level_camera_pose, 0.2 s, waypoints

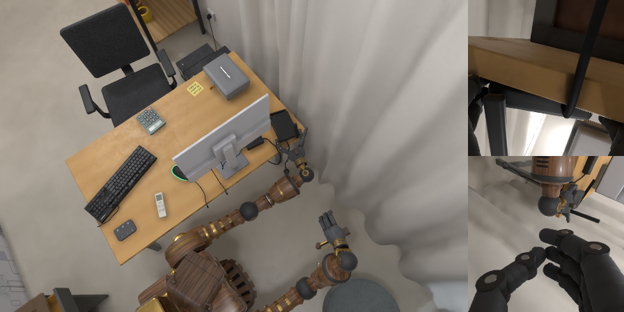R 232 1507 306, -16 51 84, -56 -75 35, 0, tips 0 -9 145, 23 2 146, 0 6 147, -23 2 146. L 95 1657 765, -34 5 94, -93 13 -34, 113, tips 0 60 145, 23 -63 146, 0 -70 146, -23 -103 129. Camera 2428, -11 92 37, 99 12 0
R558877327484551584444425535000t500500500i500500500m500500500r500500500 L524914441466505594407513466113t500500500i500500500m500500500r500500500

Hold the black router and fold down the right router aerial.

Rt500503499m500496499 L524915441466505594407512466094t500488502i500517502m500520502r500503502
